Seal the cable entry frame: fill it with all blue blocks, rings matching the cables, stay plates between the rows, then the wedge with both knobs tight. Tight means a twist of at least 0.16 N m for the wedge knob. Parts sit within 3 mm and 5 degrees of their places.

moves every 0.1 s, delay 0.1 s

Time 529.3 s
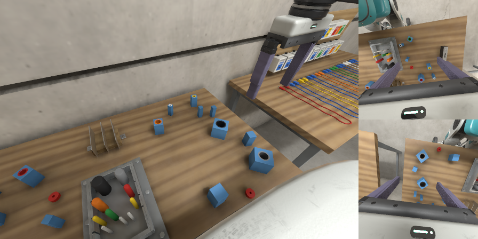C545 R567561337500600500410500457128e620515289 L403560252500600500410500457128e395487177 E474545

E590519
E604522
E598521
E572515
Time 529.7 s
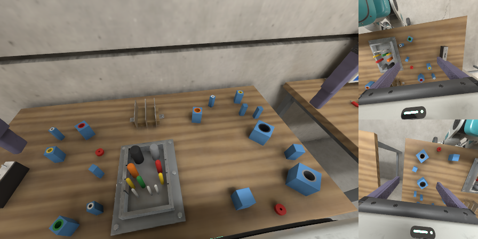C550 R599559308500600500400500490128e633514245 L417558284500600500401500490128e384485217 E494549

hold
hold
hold
hold
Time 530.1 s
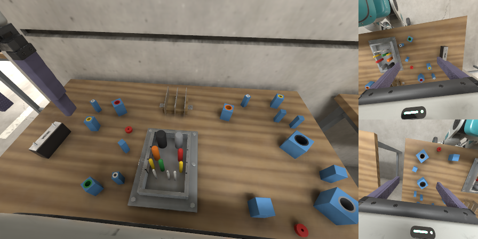C552 R613559288500600500400500509128e634513219 L429557300500600500400500509128e383484240 E505552

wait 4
L500500501500498499500
L499500502501496497500
L498500504502493495500
L498500506502490493500
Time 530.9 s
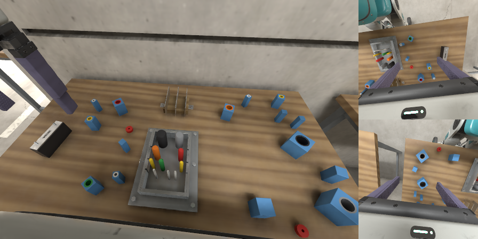C552 R613559288500600500400500509128e634513219 L428557300503600501400503505128e381486239 E505552

L498501508502488491500
L498501510502485489500
L498501511501483487500
L499502512501481485500
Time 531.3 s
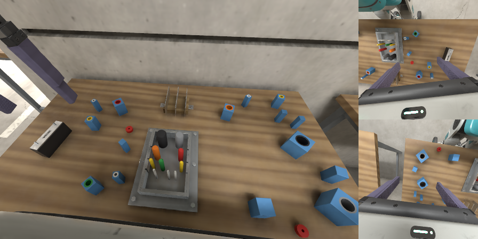C552 R613559288500600500400500509128e634513219 L428558304515599505402515488128e377491237 E505552

L500503515500479483500
L501504517499478481500
L504505518497478479500e483536498
L507505520495478477500e484541502
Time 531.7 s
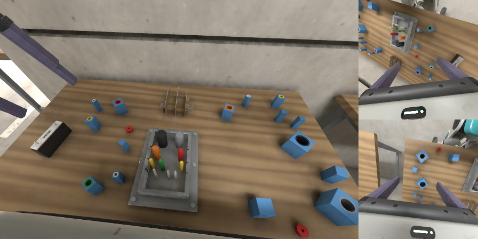C552 R613559288500600500400500509128e634513219 L428559311540590514421542456128e368507234 E505552

L511507522493478476500e486544505
L516508524491479475500e489545510
L522508525488481475500e493544517
L529508525486483475500e496544521
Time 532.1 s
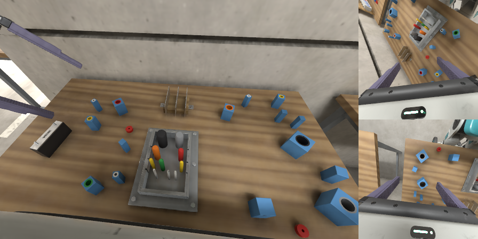C552 R613559288500600500400500509128e634513219 L434562321565573521459558430128e363527238 E505552

L536508525483485475500e500546526
L543507525480487476500e505542532
L548508523477490478500e511536537
L554508520475492482500e516532541
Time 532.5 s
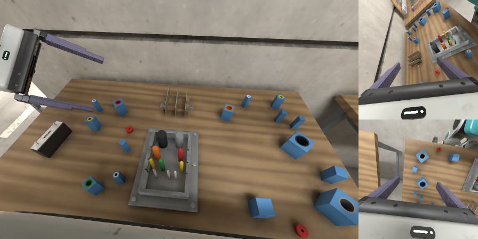C552 R613559288500600500400500509128e634513219 L450566332584551520496543410128e366546252 E505551

L557512515471494487500e522526546
L556515510468496493500e526519547
L552517505468497500500e529511546
L546519501469497506500e529503542
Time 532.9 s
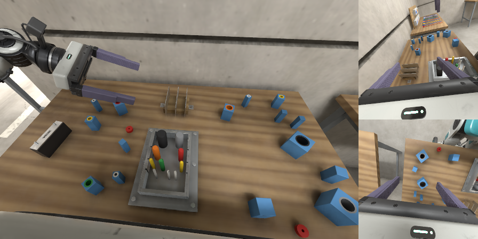C552 R613559288500600500400500509128e634513219 L475571338590542506507499400128e377555273 E505552

L540520498470496510500
L534521498471495514500
L528521498474494518500
L523520498477492520500
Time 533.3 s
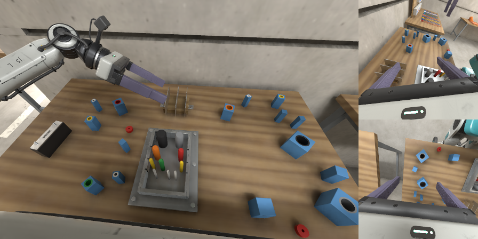C552 R613558288500600500400500509128e634513219 L490579337584554490514461409128e387554286 E505552

L519519499480490522500
L514517501483488523500
L510515503486486524500
L507512505489485524500
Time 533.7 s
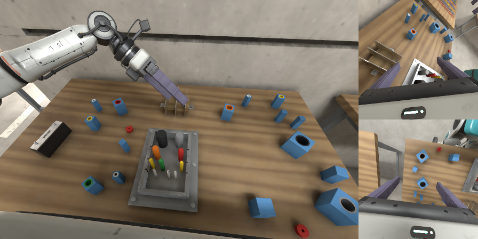C552 R613558288500600500400500509128e634513219 L499587337565573481542444428128e401547298 E505552

L504509506492484523500
L501507508494484522500
L499504509497483521500
L497501510500483520500
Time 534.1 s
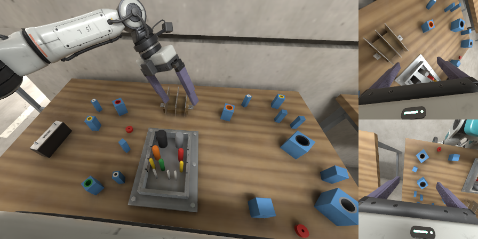C552 R613558288500600500400500509128e634513219 L501592340538591482577459452128e418536305 E505552

L495498510501484518500
L495497511502485516500
L495496511504486514500
L495495510504487512500
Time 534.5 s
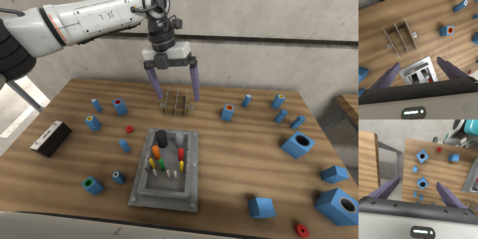C552 R613558288500600500400500509128e634513219 L499591345516598491594482472128e428528307 E505552

L496494508504489510500
L497495507504491508500
L497495505503493506500
L497497504502496504500
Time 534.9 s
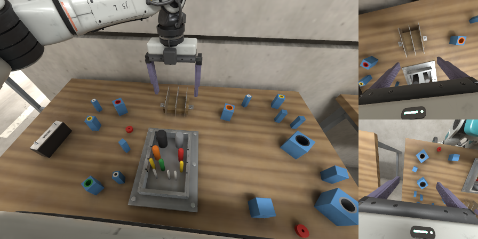C552 R613558288500600500400500509128e634513219 L497589348502600498599497487128e433524307 E505552

L498498502502498502500
L500499501
hold
L500500500
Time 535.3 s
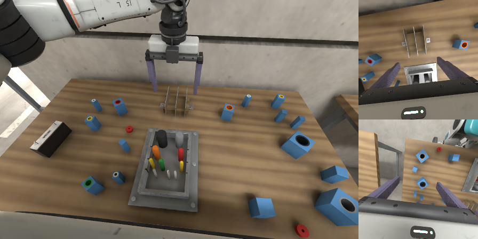C552 R613558288500600500400500509128e634513219 L496588349500600500600500491128e434523307 E505552

hold
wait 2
R501502499500502499500
R501504497500504499500e499497496
R502505496500505498500e499497494
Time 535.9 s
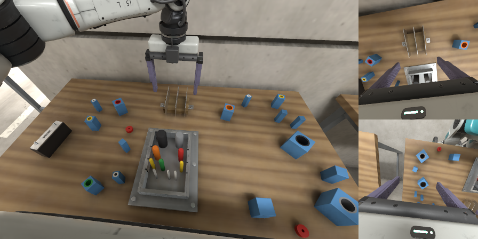C552 R613559288501600500401501511128e634513219 L496588349500600500600500490128e434523307 E505552

R502506494500507497500e499497493
R503509493500509497500e499498491
R503511491500510497500e498497489
R503513489500511498500e498498488
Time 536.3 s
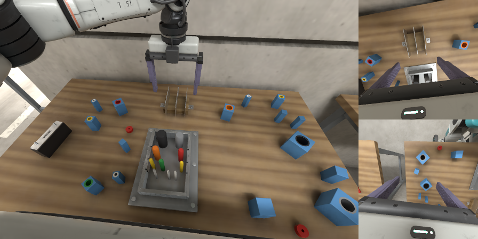C552 R614563285505600500403505523128e633512216 L496588349500600500600500490128e434523307 E505552

R503514487500513498500e498498486
R503515486500514498500e498499485
R502517485500514498500e498500484
R500518485501514499500e498502483
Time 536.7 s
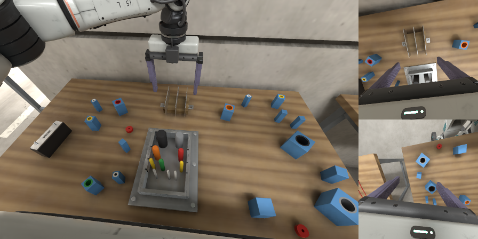C552 R615569279508600499409508541128e633511210 L496588349500600500600500490128e434523307 E505552

R498519484501514500500e498503482
R496519483501514501500e497504484
R495519484501513502500e497506485
R494518486501512502500e498508485
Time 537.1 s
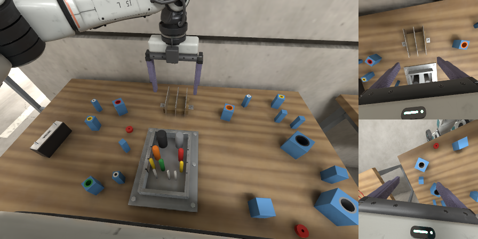C552 R614578271507600499422506562128e631513200 L496588349500600500600500490128e434523307 E505552

R492517487501511503500e498508488
R491515488500510503500e499508489
R491513490500509503500e499507491
R492511492500507502500e500507491
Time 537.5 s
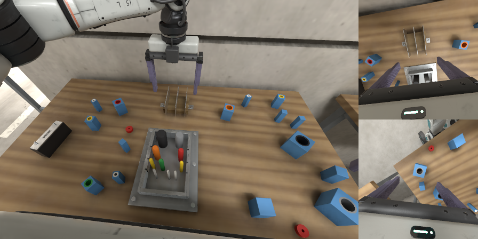C552 R611584267503600499431502572128e631516196 L496588349500600500600500490128e434523307 E505552

R493508494501505502500e499506493
R495506497501503502500e499504496
R497503498500502501500
hold
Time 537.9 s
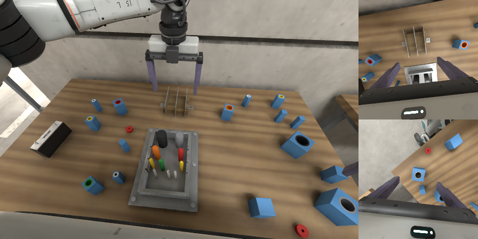C552 R608588265500600500436500577128e630518193 L496588349500600500600500490128e434523307 E505552

R500500500
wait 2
L500518500500500500460
L500535499499500500460
L500539499499500499460
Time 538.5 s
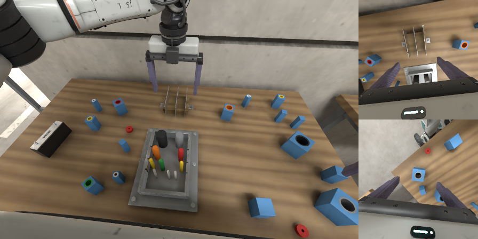C552 R608588265500600500437500577128e630518193 L496593349500600500600500490128e434527308 E505551

L501532500
L500519500500499500460
L500507500500499500460
L500500500501500500460
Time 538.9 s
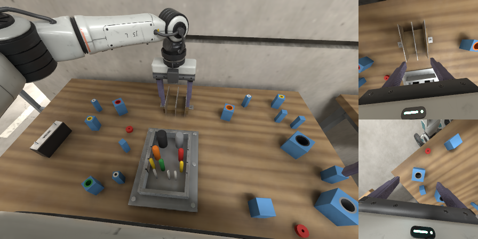C552 R608588265500600500437500577128e630518193 L496604349500600499600500491065e434531308 E505552

L500499500500500500463
L500499500500500500500
hold
hold
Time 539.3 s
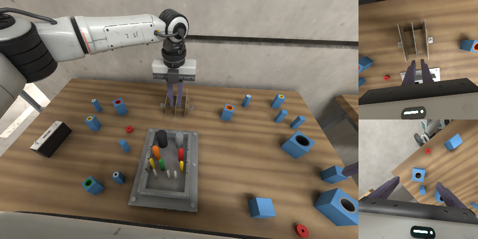C552 R608588265500600500437500577128e630518193 L496604349500600499600500491018e433531308 E505552

hold
L499510501
L499519501
L499522500500499500500
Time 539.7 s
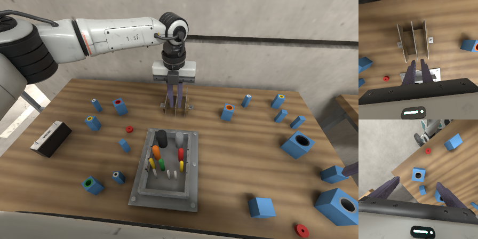C552 R608588265500600500437500577128e630518193 L496608349500600499600500491018e433533308 E505551

L500518500
L500510500
hold
L500500500
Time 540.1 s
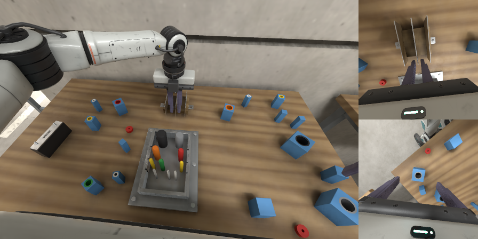C552 R608588265500600500437500577128e630518193 L496613349500600500600500492018e434536308 E505552

L500500500500500500482
hold
hold
hold
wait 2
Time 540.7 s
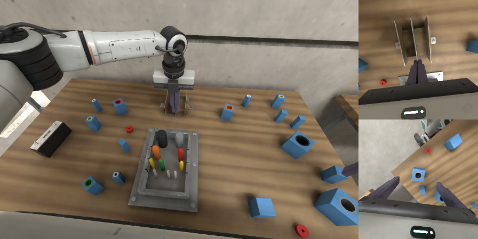C552 R608588265500600500437500577128e630518193 L496613349500600500600500492002e434536308 E505552

L501498500
L500484499500502500500
L500470499501504500500
L499469497501509499500
L497476494500516500500e493486498
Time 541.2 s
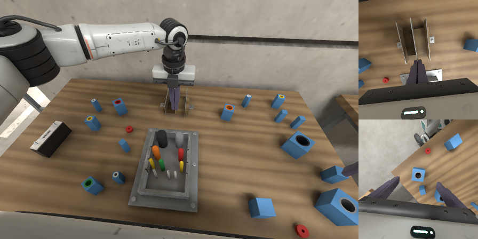C552 R608588264500600500437500577128e630518193 L496607348500600500599500489002e433533308 E505552

L495482491500519500500e491488498
L493485487500519500500e486491497
L491488484500519500500e485492497
L491490483500519500500
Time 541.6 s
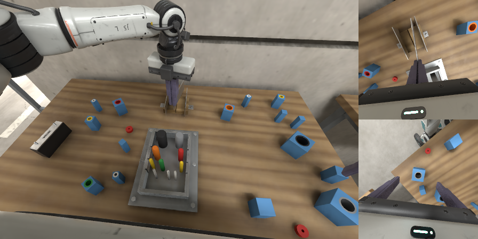C552 R608588265500600500437500577128e630518193 L494598345500600500593500464002e428528307 E505552

L491492482500519500500
L491493481500519500500
L491494481500519500500
L490496481500519500500
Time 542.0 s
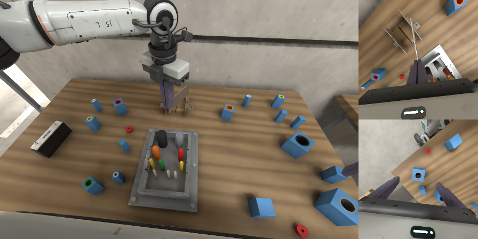C552 R608588265500600500437500577128e630518193 L489594336500600500576500435002e420525305 E505552

L490497481500519500500
L490497481500519500500
L490497481499519500500
L491498481499519500500
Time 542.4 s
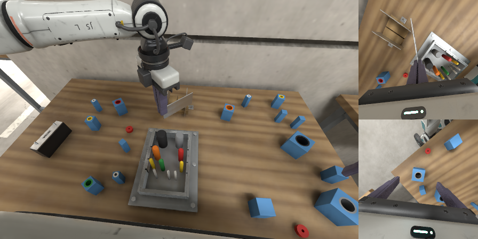C552 R608588265500600500437500577128e630518193 L485593327500600500554500416002e413525303 E505552

L491498481500519500500
L490499480500519500500
L490499480500519500500
L491499481500519500500
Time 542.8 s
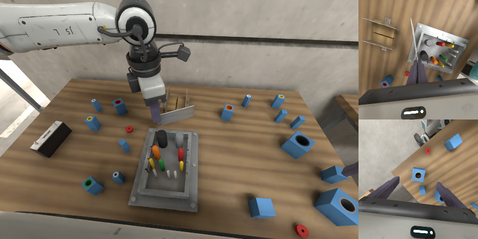C552 R608588265500600500437500577128e630518193 L481593319500600500527500404002e407525300 E505552

L491499481500518500500
L491499481499518500500
L491500484499516500500
L493500487500512500500
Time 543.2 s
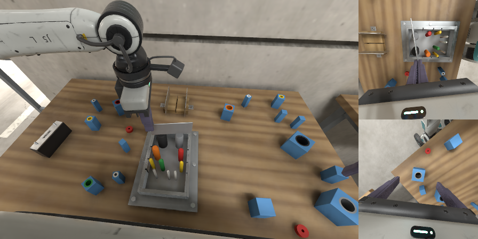C552 R608588265500600500437500577128e630518193 L477592311500600500500500400002e402526298 E505552

L497500493500507500500
hold
L500500500
hold
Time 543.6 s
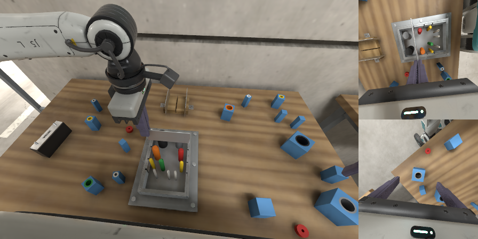C552 R608588265500600500437500577128e630518193 L476592308500600500491500400002e401526298 E505552

L500501499
L500507499
L499515499e501503500
L499519499500500501500
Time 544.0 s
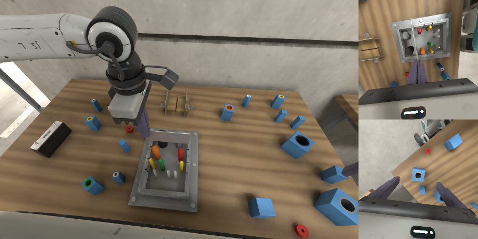C552 R608588265500600500437500577128e630518193 L475594308500600500491500400002e401527298 E505552

L501519499500500502500
L501515500
L500509501
L500504502
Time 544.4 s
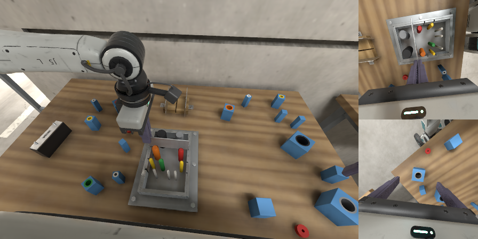C552 R608588265500600500437500577128e630518193 L475602307497600500491499400002e403530299 E505552

L501502503
L502501502500500499500
L503501500501500498500
L502501498501499497500
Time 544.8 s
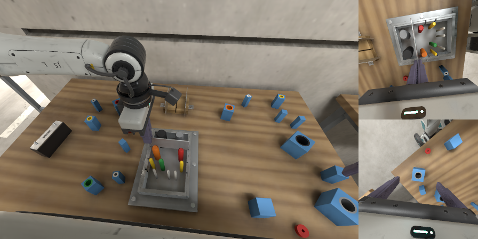C552 R608588265500600500437500577128e630518193 L476603308498600500491499400002e403530299 E505552

L500501497500499497500
L500501500
L501502502
L500503501
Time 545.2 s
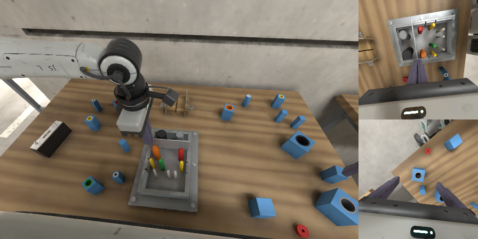C552 R608588265500600500437500577128e630518193 L476604308501600500491500400002e401531298 E505552

L499503500
L499503499
hold
hold
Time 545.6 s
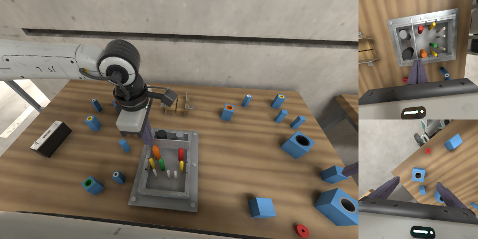C552 R608588265500600500437500577128e630518193 L476605308502600500492500400002e400532298 E505552

hold
L500501500
L499501500
L499502500
L500503500
hold
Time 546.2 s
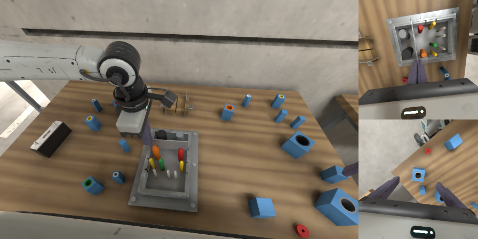C552 R608588265500600500437500577128e630518193 L475605308501600500492500400002e401532298 E505552

hold
hold
L500506500
L500513500
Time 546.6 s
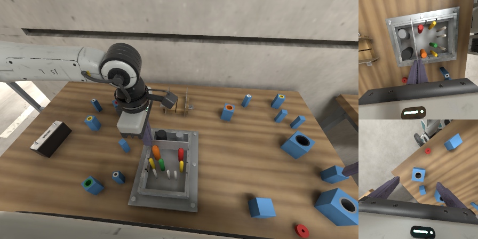C552 R608588265500600500437500577128e630518193 L475607308501600500492500400002e401532298 E505552

L500515500
L500513500500500500510
L500507500
L500502500
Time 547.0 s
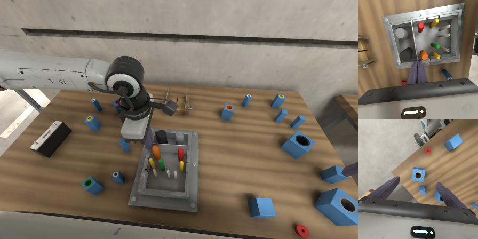C552 R608588265500600500437500577128e630518193 L475612308500600500492500400002e401535298 E505552

hold
hold
hold
L500498500
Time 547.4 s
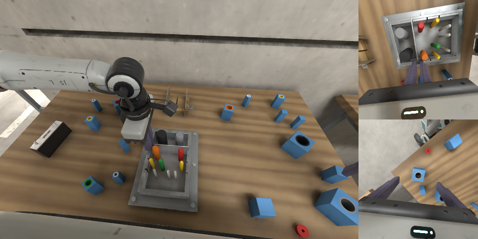C552 R608588265500600500437500577128e630518193 L475612308501600500492500400012e401535298 E505552

L500485500
L500472501500499500500
L501474505500494500500
L502483509499488500500
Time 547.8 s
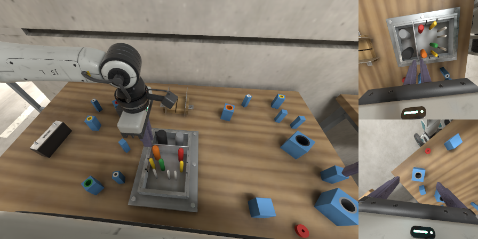C552 R608588265500600500437500577128e630518193 L476603309501600500495500400012e401531298 E505552

L504491514499484500500
L504496517500482501500
L504498517500482501500
L504498517500482500503e507495503
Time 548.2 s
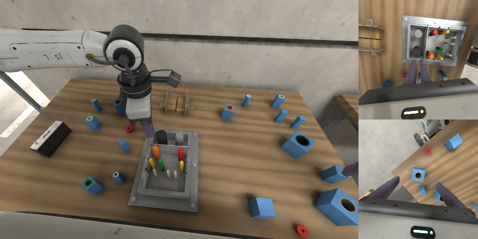C552 R608588265500600500437500577128e630518193 L477601315500600500518500402012e403530299 E505552

L505499518500482500500
L505499518501482500500
L504500517501482500500
L504500517500483500500
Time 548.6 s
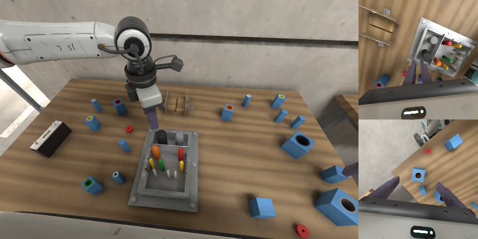C552 R608588265500600500437500577128e630518193 L479600323500600500547500412015e407529301 E505552

L504500517500483500500
L504500517500482500500
L504500517500482500500
L504500518501482500503
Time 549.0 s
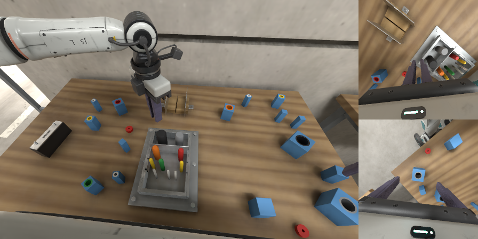C552 R608588265500600500437500577128e630518193 L481600331500600499569499428015e411529303 E505552

L505500518501482500500
L505501517500482500500
L504501517500483500500
L504501518501483500500
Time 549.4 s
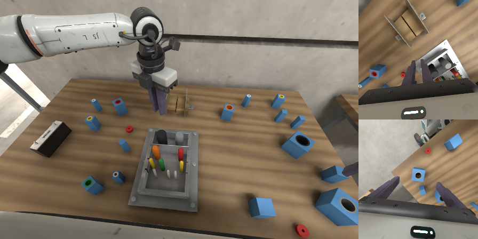C552 R608588265500600500437500577128e630518193 L483600338500600499586500449018e416529304 E505552

L504501517501482500500
L504502517500482500500
L505504517500482500500
L504505516501483500500
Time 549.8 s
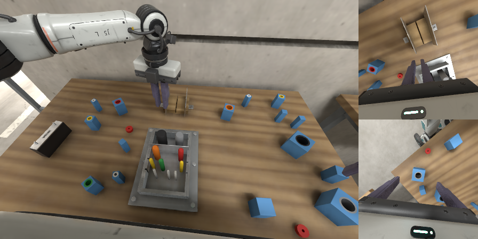C552 R608588265500600500437500577128e630518193 L485601346500600499597500474018e421530306 E505552

L503506513501485500500
L502507509500488500500
L501505504500494500500
hold
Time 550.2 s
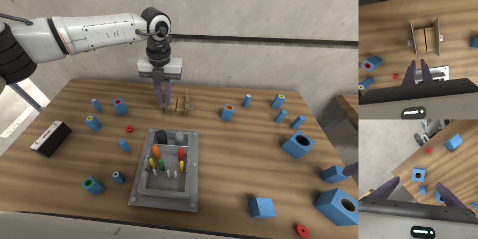C552 R608588265500600500437500577128e630518193 L486604350500600499600500491018e424532307 E505552

hold
hold
hold
L499509499
L499519498
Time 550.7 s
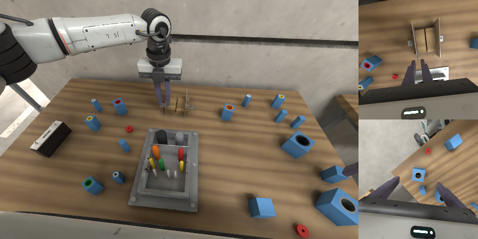C552 R608588265500600500437500577128e630518193 L485604350500600500600500491018e424532307 E505552

L499522498
L499518500501499500500
L500510500
L500503500500500500500
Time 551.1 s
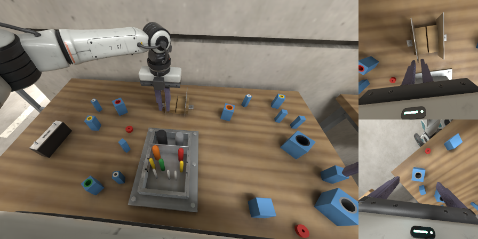C552 R608588265500600500437500577128e630518193 L485613349500600500600500492018e424536307 E505552

hold
L500500500500500500482
hold
hold
